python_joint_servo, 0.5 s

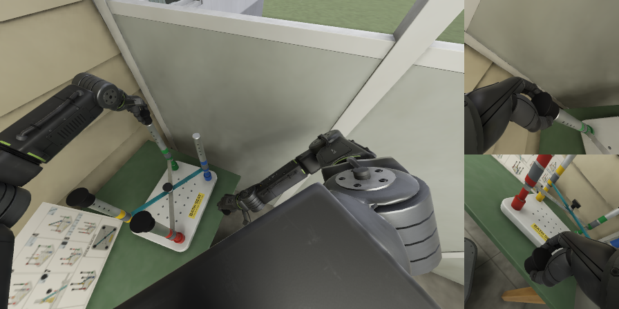R joints 41 50 -109 113 -10 -36 67, 292 -110 113, 0 0 -100, 67 74 0, 28, tips 13 19 104, 19 60 105, 5 60 105, -8 36 47, -19 35 43. L joints 82 19 -81 67 64 -59 30, 672 35 427, 0 -2 -100, -93 38 0, 29, tips 12 -19 104, 20 -61 105, 5 -61 105, -9 -36 47, -18 -35 42. Torso joints 833. Base. Camera 117 -36 832, 49 -28 -82, -49 -87 0
right.servo_j([0.715, 0.868, -1.902, 1.966, -0.179, -0.625, 1.176])
right.gripper.move(0.028)
right.move_thumb(0.013, 0.019, 0.104)
right.move_index(0.019, 0.060, 0.105)
right.move_middle(0.005, 0.060, 0.105)
right.move_ring(-0.008, 0.036, 0.047)
right.move_little(-0.019, 0.035, 0.043)
left.servo_j([1.426, 0.333, -1.411, 1.178, 1.111, -1.029, 0.521])
left.gripper.move(0.029)
left.move_thumb(0.012, -0.019, 0.104)
left.move_index(0.020, -0.061, 0.105)
left.move_middle(0.005, -0.061, 0.105)
left.move_ring(-0.009, -0.036, 0.047)
left.move_little(-0.018, -0.035, 0.042)
torso.move(0.833)
base.move(0.000, 0.000, 0.000)

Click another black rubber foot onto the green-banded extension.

right.gripper.move(0.013)
right.move_thumb(0.014, 0.038, 0.099)
right.move_index(0.019, 0.050, 0.103)
right.move_middle(0.005, 0.050, 0.102)
right.move_little(-0.018, 0.036, 0.043)
left.servo_j([1.387, 0.340, -1.415, 1.183, 1.068, -0.974, 0.546])
left.gripper.move(0.016)
left.move_thumb(0.014, -0.036, 0.100)
left.move_index(0.019, -0.051, 0.103)
left.move_middle(0.005, -0.052, 0.102)
left.move_little(-0.018, -0.035, 0.043)
